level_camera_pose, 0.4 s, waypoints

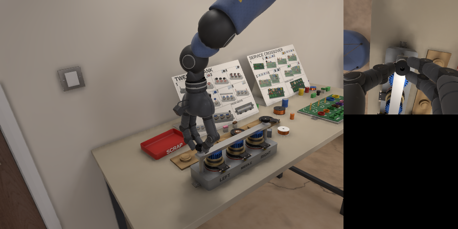R 48 376 605, 1 100 0, -60 1 80, 18, tips 0 -21 176, 15 20 178, -15 20 177. Base. Camera 1382, -4 40 92, 99 11 0
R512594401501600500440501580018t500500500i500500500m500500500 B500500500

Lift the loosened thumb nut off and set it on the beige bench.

R511585401500600500471500596003t500511496i500490497m500491497
